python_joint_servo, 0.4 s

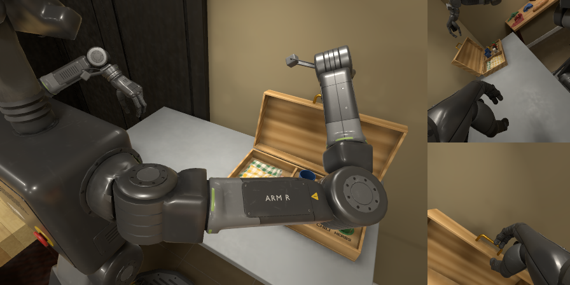R joints 78 55 -52 87 54 -65 28, 626 -369 379, 36 -1 -93, 93 -3 36, 28, tips 15 25 124, 24 69 125, 6 68 125, -10 40 66, -22 39 60. L joints 48 65 -34 109 104 -83 -42, 388 271 238, 0 0 -100, -21 98 0, 39, tips 15 -20 124, 24 -74 126, 6 -74 125, -10 -40 66, -21 -39 60. Torso joints 387. Base. Camera -138 -441 724, 66 43 -62, 53 -85 -1
right.servo_j([1.355, 0.968, -0.902, 1.519, 0.941, -1.137, 0.489])
right.gripper.move(0.028)
right.move_thumb(0.015, 0.025, 0.124)
right.move_index(0.024, 0.069, 0.125)
right.move_middle(0.006, 0.068, 0.125)
right.move_ring(-0.010, 0.040, 0.066)
right.move_little(-0.022, 0.039, 0.060)
left.servo_j([0.832, 1.135, -0.589, 1.894, 1.818, -1.451, -0.732])
left.gripper.move(0.039)
left.move_thumb(0.015, -0.020, 0.124)
left.move_index(0.024, -0.074, 0.126)
left.move_middle(0.006, -0.074, 0.125)
left.move_ring(-0.010, -0.040, 0.066)
left.move_little(-0.021, -0.039, 0.060)
torso.move(0.387)
base.move(0.000, 0.000, 0.000)

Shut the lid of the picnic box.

right.servo_j([1.364, 0.843, -0.904, 1.267, 0.904, -0.988, 0.369])
right.move_middle(0.006, 0.069, 0.126)
right.move_little(-0.021, 0.039, 0.060)
left.servo_j([0.831, 1.137, -0.588, 1.896, 1.820, -1.450, -0.731])
left.move_index(0.023, -0.074, 0.125)
left.move_little(-0.021, -0.040, 0.059)
